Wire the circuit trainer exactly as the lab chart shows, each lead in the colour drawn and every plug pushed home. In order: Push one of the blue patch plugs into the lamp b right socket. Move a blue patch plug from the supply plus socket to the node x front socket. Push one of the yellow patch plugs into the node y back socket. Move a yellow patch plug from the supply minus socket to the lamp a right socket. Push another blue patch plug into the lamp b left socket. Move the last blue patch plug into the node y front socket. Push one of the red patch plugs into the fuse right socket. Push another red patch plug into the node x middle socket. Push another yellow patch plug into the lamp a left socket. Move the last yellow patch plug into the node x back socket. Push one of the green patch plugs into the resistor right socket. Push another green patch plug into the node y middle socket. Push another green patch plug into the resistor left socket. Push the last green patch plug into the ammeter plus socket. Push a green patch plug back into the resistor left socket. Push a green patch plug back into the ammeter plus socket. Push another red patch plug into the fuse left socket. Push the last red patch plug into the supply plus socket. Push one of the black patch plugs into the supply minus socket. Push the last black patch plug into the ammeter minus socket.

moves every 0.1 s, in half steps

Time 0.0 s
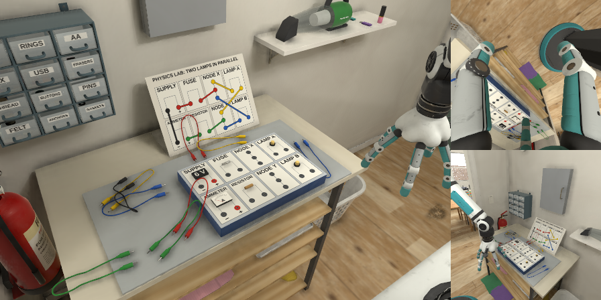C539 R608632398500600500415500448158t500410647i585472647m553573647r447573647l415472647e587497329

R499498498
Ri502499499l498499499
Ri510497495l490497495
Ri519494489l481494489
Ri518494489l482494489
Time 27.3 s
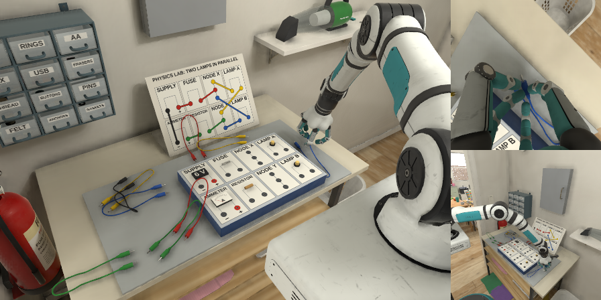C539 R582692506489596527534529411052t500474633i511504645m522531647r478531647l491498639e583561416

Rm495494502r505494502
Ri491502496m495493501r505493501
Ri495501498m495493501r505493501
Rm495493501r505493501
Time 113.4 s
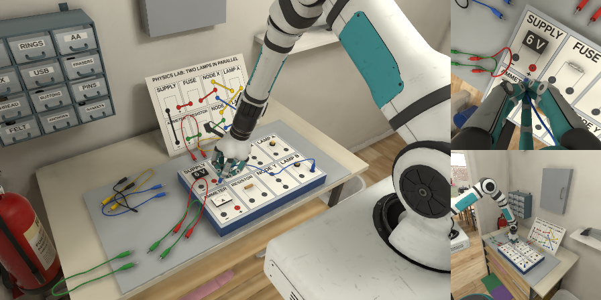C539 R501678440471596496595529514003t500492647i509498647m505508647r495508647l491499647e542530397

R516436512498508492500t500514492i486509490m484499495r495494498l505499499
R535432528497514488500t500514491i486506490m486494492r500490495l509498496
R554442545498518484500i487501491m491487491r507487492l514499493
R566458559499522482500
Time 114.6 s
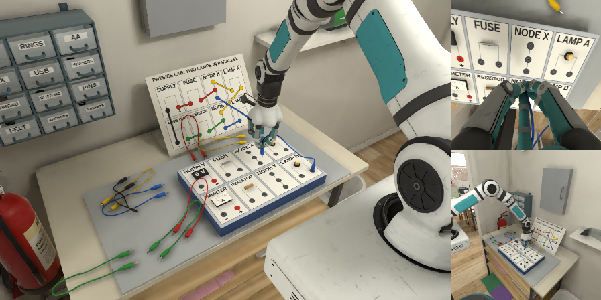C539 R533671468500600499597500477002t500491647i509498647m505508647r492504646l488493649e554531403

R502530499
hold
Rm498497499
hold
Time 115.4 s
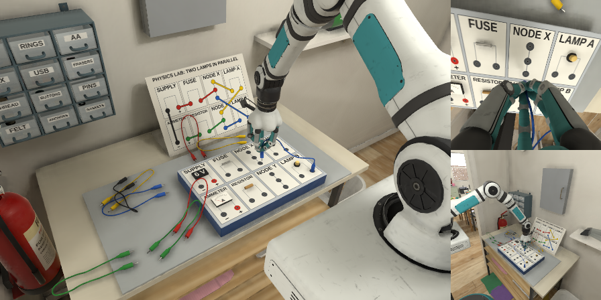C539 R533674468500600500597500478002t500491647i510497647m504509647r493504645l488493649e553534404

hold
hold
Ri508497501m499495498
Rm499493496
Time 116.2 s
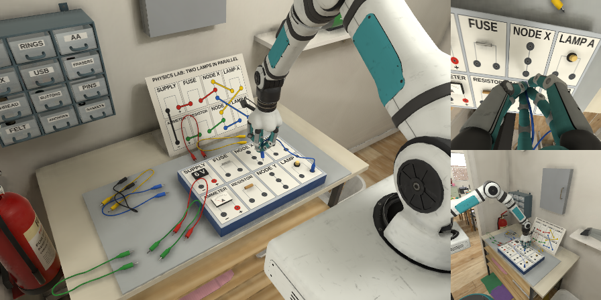C539 R533674468500600500597500478000t500490647i521493647m504506646r493503645l488493649e553534404

Ri504499499
Rm495486490
hold
Rm494486490
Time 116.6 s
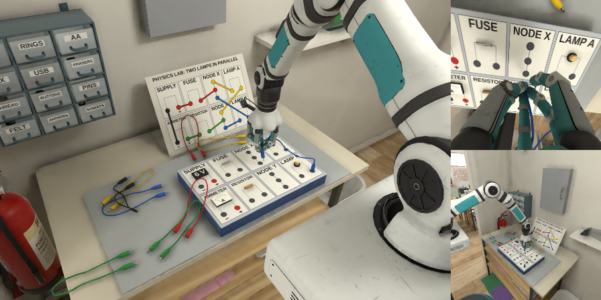C539 R533674468500600500597500478000t500490647i523493646m504506646r493503645l488492649e553534404

Rm493485489
hold
Ri492502500m496492495r503502500
Rm495490493r503502501
Ri492502500m494489492
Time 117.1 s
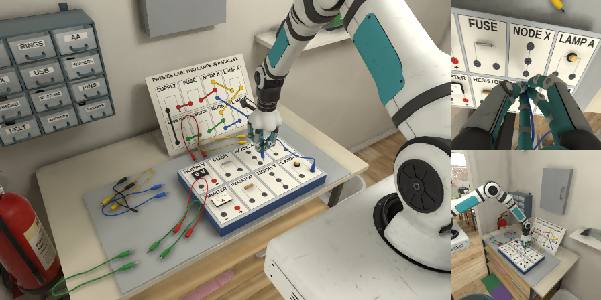C539 R533674468500600500597500478000t500490647i518494647m505506646r494505646l488493649e553534404

Ri492502500m493489491
Ri492503499m493488491
Ri492503499r503499498
Ri492503498m493489492
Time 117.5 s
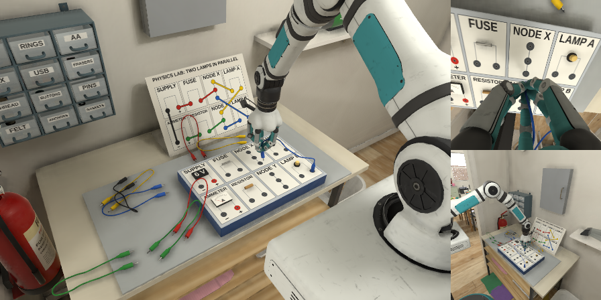C539 R533674468500600500597500478001t500490647i513496648m504506646r495506646l488494649e553534404

Rm495492494
Rm498496497r502498498
Rm499498499r502498499
Rm499498499
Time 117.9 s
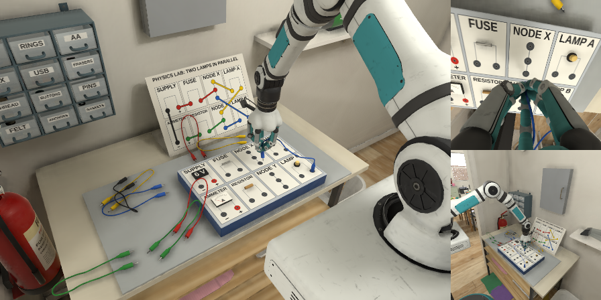C539 R533674468500600500597500478001t500491647i512496648m504507646r495507646l488495649e553534404

Rr502498499
Rr503497498
hold
hold
R501506498
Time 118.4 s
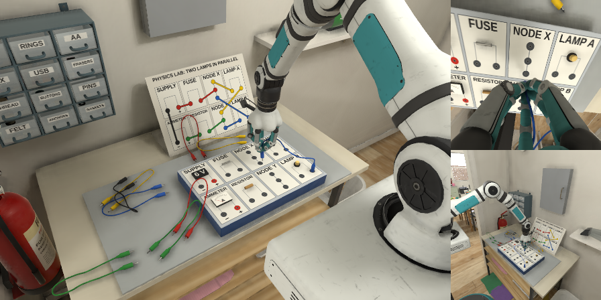C539 R533674468500600500597500478002t500491647i512496648m504507647r495507647l488495649e553534404

R503520495501500502500
R503526495501500504500
R505522495501500504500r502498499
R505516495501500504500
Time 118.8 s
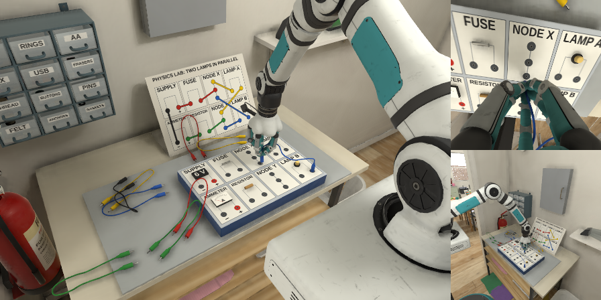C539 R533679467498600500597502478002t500491647i512496648m504507647r495507647l488495649e553537406

R503508495r503497498
R505508488501500504500t500505498
R508506483t500508496m499496498
R508506483501500502500t500510495m498494497r504496497
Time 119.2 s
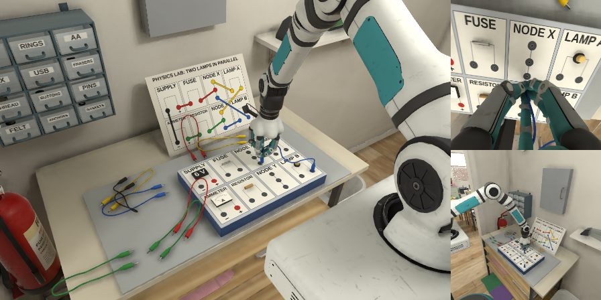C539 R534679466495600502597505478001t500491647i512497648m504508647r495507646l488495649e554536405

R505508488t500512493m497491495r505494495
Rt500513492m497489494r506492494
R503508495498500501500t500514491m496487492
hold
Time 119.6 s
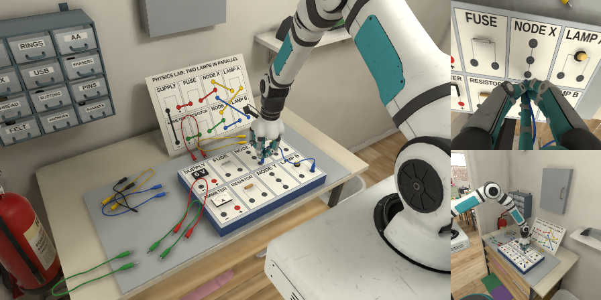C539 R534679465495600502597506478001t500492646i512497648m505508647r495507646l488495648e554535405

hold
R503504495t500503499m498496498r502497499
R500496500t500504497m497493496r503495498
R499490504t500506497m496491495r504494498
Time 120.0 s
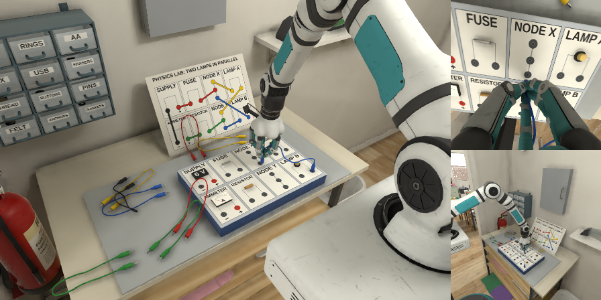C539 R534679466495600502597506478001t500491647i512497648m505508647r495507647l488495648e554535405

R498486507t500508495m496490495r504494497
R498482507t500505497m498495497r503496497
R498480509t500504498m499497498r502498498
R500484506t500503498m499498498
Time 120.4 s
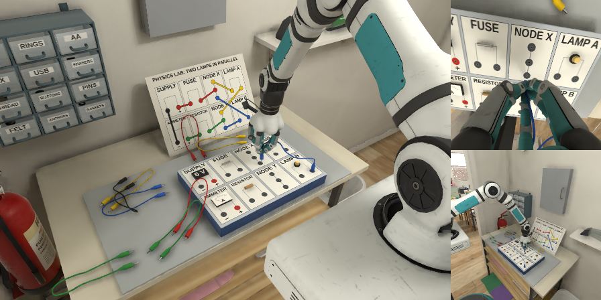C539 R533675468495600501597506478001t500491647i512496648m505507646r495507647l488495649e554534404

Rm499498499r502498499
hold
Rt500503499
Rr502498498
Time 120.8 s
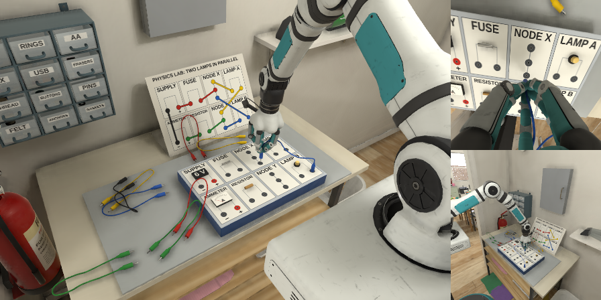C539 R533675468495600501597505478002t500491647i512497648m505508647r494507647l488495649e555534404

hold
hold
R501508498
R501518498
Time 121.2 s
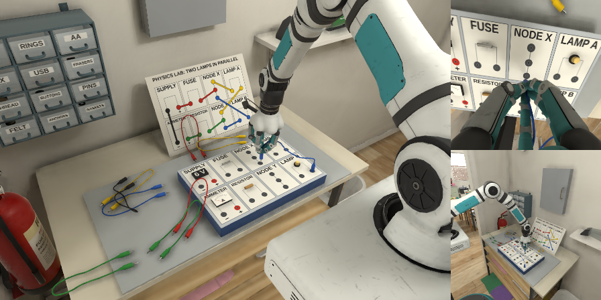C539 R533677468495600501597505478003t500492647i512497648m505508647r494507647l488495649e554534405

R499522498
R499516498
R501510496
R500508494m498496498
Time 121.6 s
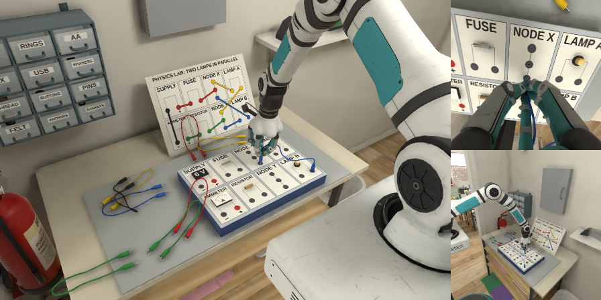C539 R533679468495600502597506478002t500492647i510497647m505508647r495507647l488495648e554537406

R500508492t500503498i495501497m497493496r502496498
R499508490t500504497i492502496m496490494r504494497
Rt500506496i489502494m495488493r505492496
Rt500508495i486503492m494486491r507491494
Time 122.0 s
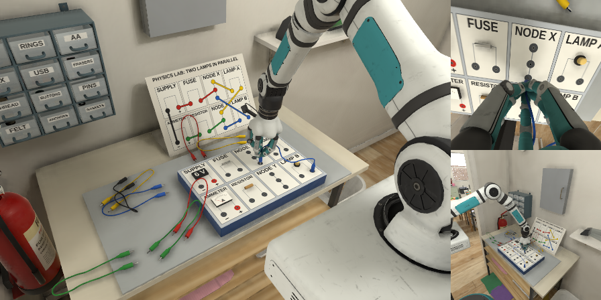C539 R533679467495600502597506478001t500491646i509497647m505507646r495506647l488495648e554536406

Rt500510495i484504490m494485491r508490493
Rt500512493m495485490r508489491
R503506495
R503500495
R504492499
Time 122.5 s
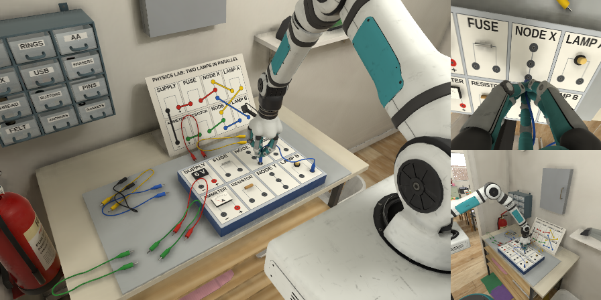C539 R533679467495600501597506478001t500492646i508496647m505507646r495506646l488495648e554536405

R504488501
R503482503
R503480503
R503482503
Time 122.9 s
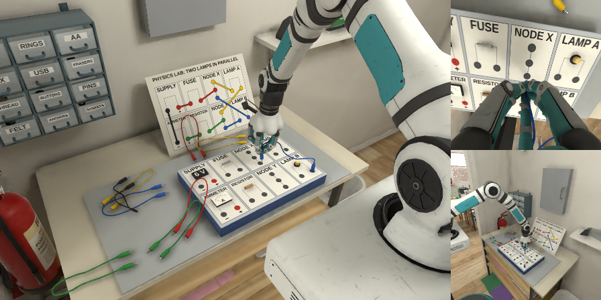C539 R533676468495600501597506478001t500492646i508496647m505507646r495506646l488495648e554535405

R502488501
hold
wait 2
Rt500504499i508498501m498496498r502497498
Rt500506498m497494497r504496497
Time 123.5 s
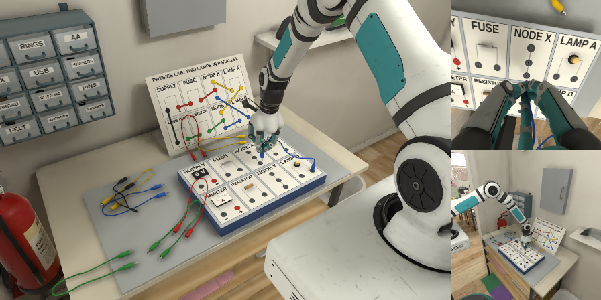C539 R533675468495600501597505478001t500492646i509496647m505507646r495507646l488495648e555534404

Rt500507498i508497501m496491496r505495496
Rt500509496i507496500m495489494r506493495
Rt500510494i507497500m494486492r506491493
Rt500511492m493485490r504495496
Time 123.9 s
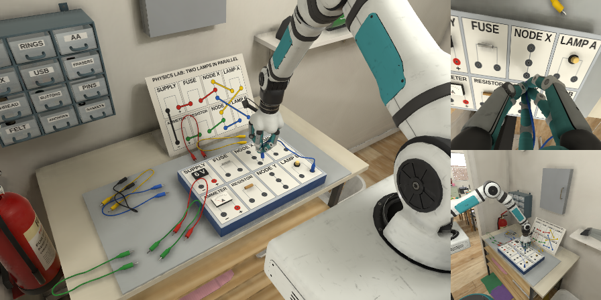C539 R533675468495600501597505478001t500492647i518493647m505508648r495507647l488496648e555534404

hold
Rt500502498m498497497r501498499
Rt500504497m497496496
Rt500507495
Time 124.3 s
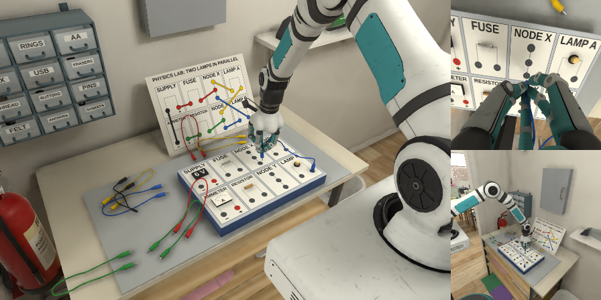C539 R533675468495600501597505478001t500491647i522492647m505508647r495507646l488495648e555534404

Rt500509494m495493494
Rt500510494m494491493r502497498
Rt500511494m492489492r503495497
hold
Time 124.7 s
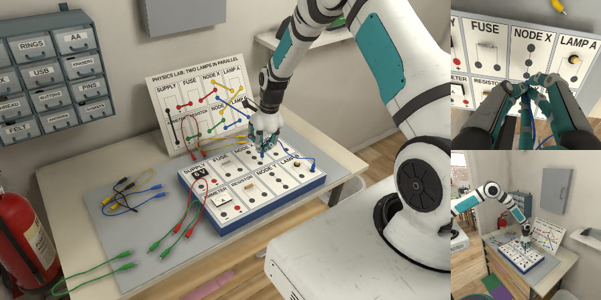C539 R533675468495600501597505478001t500492646i522492647m505508646r495507646l488496648e555534404

hold
hold
R498504501
R492508502
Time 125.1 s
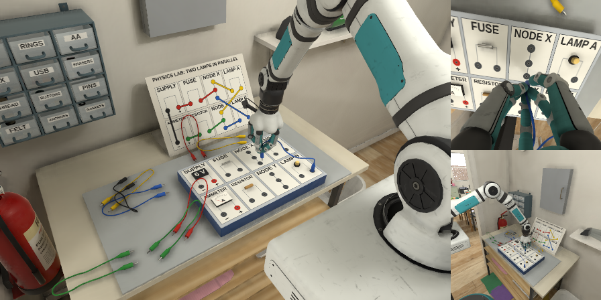C539 R533676468495600501597505478001t500492646i522492647m505508646r495507646l488496648e554534405

R490512503
R492514502
R498512499
hold
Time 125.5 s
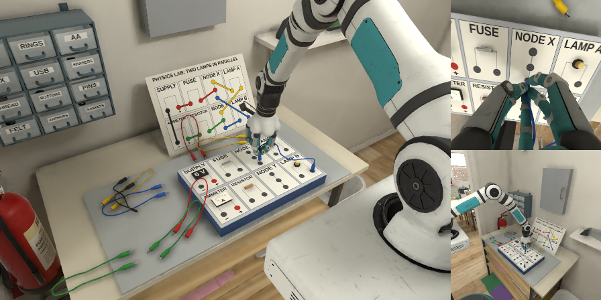C539 R531679469495600501597505478001t500492646i522492647m505508646r495507646l488496648e553537406

hold
hold
hold
R501502498
R501504498
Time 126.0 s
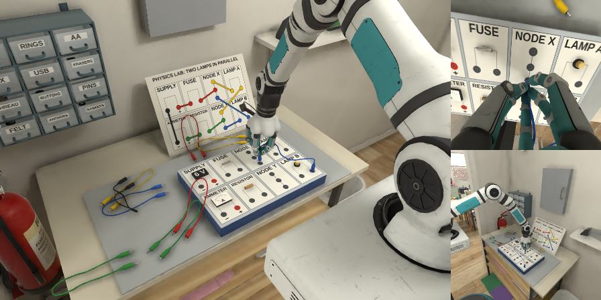C539 R531679468495600501597505478001t500492646i522492647m505508646r495507646l488496648e553537406

R501504496
R501502498
R503502497
R503504497
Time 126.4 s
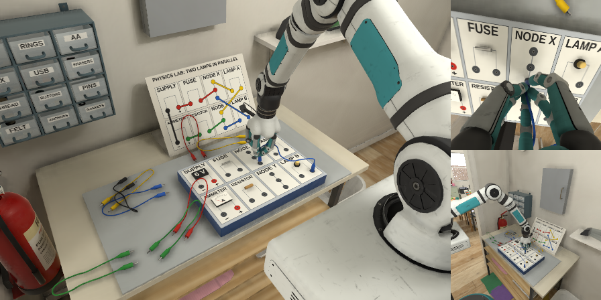C539 R531680468495600501597506478001t500492646i522492647m505508646r495507646l488496648e553538406

R503504495
R503504495
R503504497
R506504498
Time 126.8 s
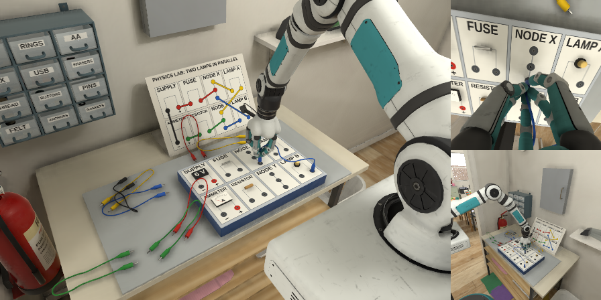C539 R532680468495600502597506478001t500492646i522492647m505508646r495507646l488496648e553538406

R506504498
R506506498
R506504498
R506504498t500502499m497495498r502496498
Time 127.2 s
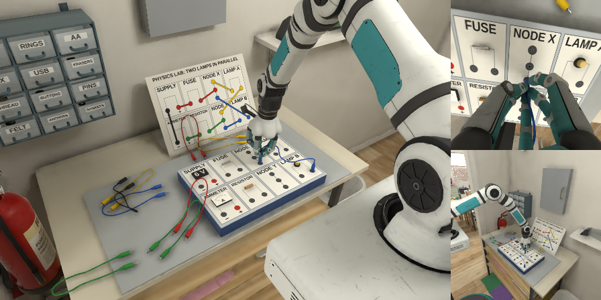C539 R532681468495600501597506478001t500492646i522492647m505508646r495507646l488496648e554538406

Rt500504499m496492497r503494497
Rt500505498m495490496r504492496
Rt500507497m494489494r505490494
Rt500509495m492487491r504494496
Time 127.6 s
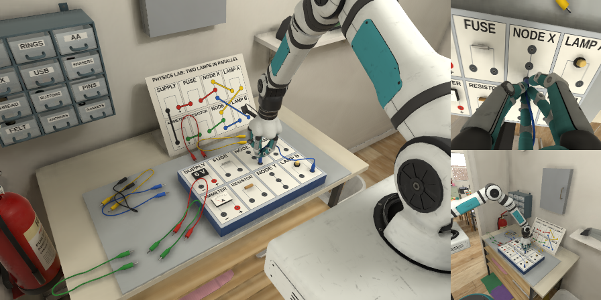C539 R533681468495600501597506478001t500491647i522492647m505507648r495506647l488495648e554538406

Rt500510494r502497498
R503500497
R503492497
R504482499
R502474499t500504498m498498498r502499499
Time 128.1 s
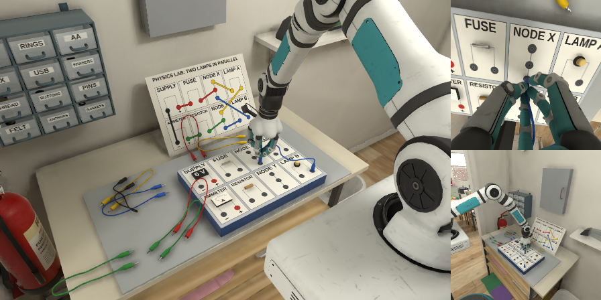C539 R533679468495600501597505478001t500491647i522492647m505507647r494506647l488495649e554537406

R502470499t500503498
R503482497t500504498i501500499
Rt500503498m497496496
Rt500502499m495494495
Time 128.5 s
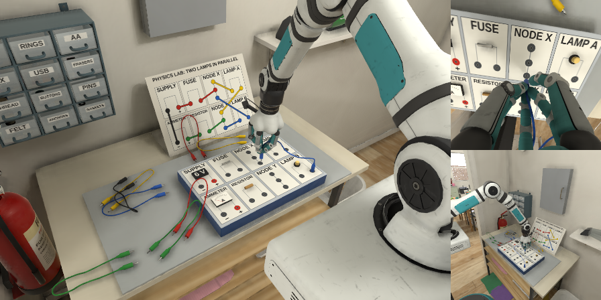C539 R533676468495600501597506478002t500492647i522492647m506508647r495507647l488496648e554534405

Rm494492494
Rm493490492
Rm492488491
Rm490487490
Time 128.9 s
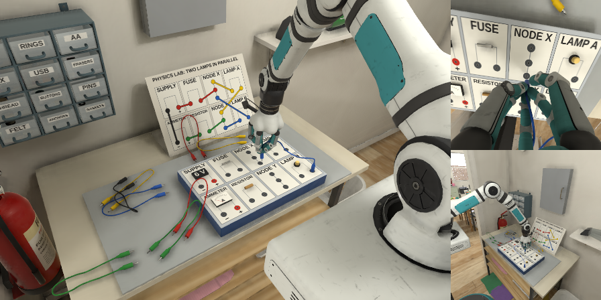C539 R533676468495600501597505478001t500492647i523492646m505507647r495507647l488495648e554534405

Rm495493496
R500500500m497496498
R497502503m498497498
R496506501m498498498
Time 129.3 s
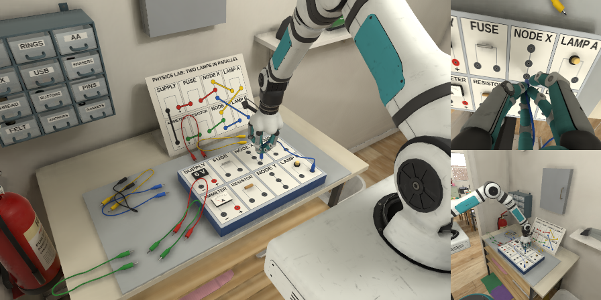C539 R533676468495600501597505478002t500491647i523492646m506507647r494507647l488495649e554535405

R496510501
R498510501
hold
R501500498
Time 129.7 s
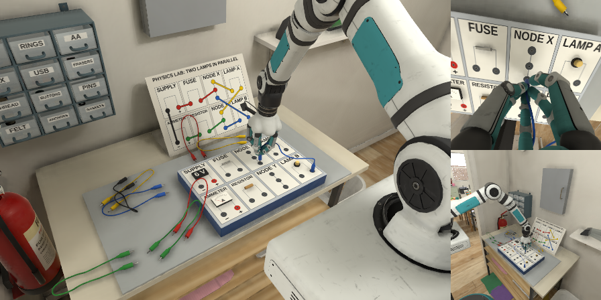C539 R532678469495600501597505478002t500492647i523492646m507507647r494507647l488495649e554537406

hold
hold
hold
R503500495
R504502493
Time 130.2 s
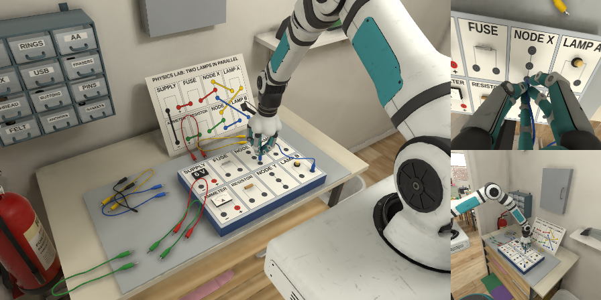C539 R532678468495600501597505478002t500492647i523492646m507507647r494507647l488495649e554536406

R503502495
R503502497
R503504497
R503504497m496497498
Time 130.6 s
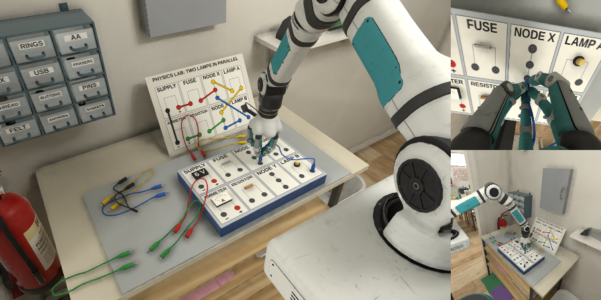C539 R533679468495600501597506478002t500492647i523492646m507507647r495507647l488496648e554537406

R501504498m494495497
R501504498m491492495
R501504498t500503498m490491493
R502504499t500505497m488491492
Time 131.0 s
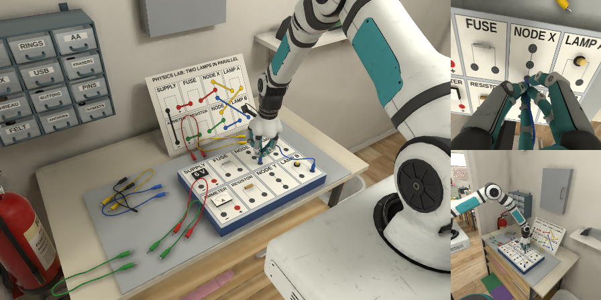C539 R533680467495600501597506478001t500491647i523492646m506506647r495507647l488495648e554537406

Rt500508495m486490490
R502504501t500510494m485491490
Rt500512493
R504506499t500513492m484492489
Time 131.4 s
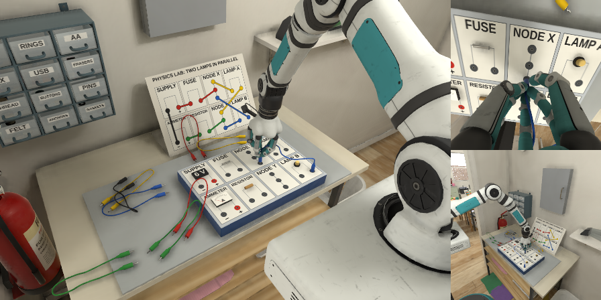C539 R533680468495600502597506478002t500491647i523492646m506506647r494507647l488495649e554537406

Rt500503499m498499499
Rt500505498m496498498r503498498
Rt500507497m497498498
Rt500508495m497498498
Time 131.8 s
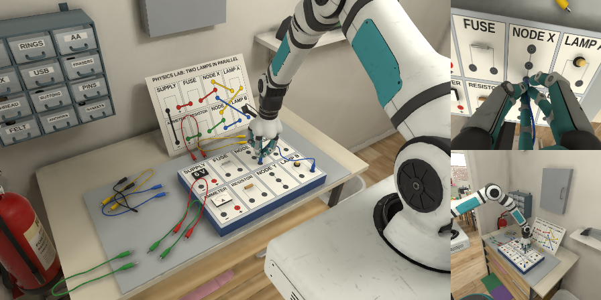C539 R533680468495600501597506478002t500492647i523492646m506507647r494507647l488496648e554538406

Rt500509494
R502500499t500509494m494495496
R502490499m492492495
R501480498t500510494m491491494
